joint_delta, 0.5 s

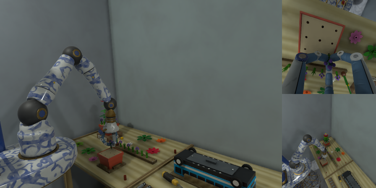R joints -20 42 -21 117 36 30 -104, 450 27 97, -5 5 -100, 25 97 3, 6, tips 0 -11 132, 10 6 132, -10 6 132. Torso joints 577. Base. Camera -190 -902 599, 69 70 -18, 70 -71 -6

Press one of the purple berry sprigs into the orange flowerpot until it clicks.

R506509508498505493496494t500504498i495496495m505497496 B500500500
